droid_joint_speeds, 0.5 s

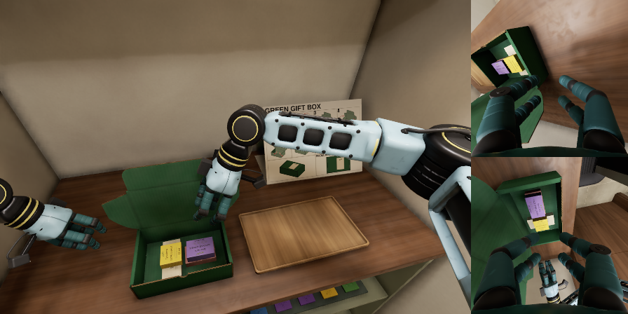R joints 95 36 -92 99 111 -70 -111, 459 -23 1047, -7 43 -90, -98 12 14, 28, tips 18 -22 130, 19 22 130, -19 22 130, -19 -22 130. L joints 33 45 -20 94 76 -95 -86, 509 258 959, 10 -45 -89, 35 85 -39, 28, tips 19 22 131, 19 -22 131, -19 -22 131, -19 22 131. Torso joints 730. Base. Head -13 38. Camera 138 -18 1443, 77 -17 -61, -22 -98 0

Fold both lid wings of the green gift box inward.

[0.12, -0.34, 0.21, -0.95, 0.39, -0.42, -0.20, 0.76, 0.000, 0.000, 0.001, 0.000, 0.004, 0.002, 0.000, 0.004, 0.001, 0.000, -0.003, 0.002, 0.14, -0.15, 0.27, -0.38, 0.44, 0.03, -1.14, 0.75, 0.000, 0.000, 0.000, 0.000, 0.000, 0.000, 0.000, 0.000, 0.000, 0.000, 0.000, 0.000, 0.002, 0.000, 0.000, 0.000, 0.00, 0.00]
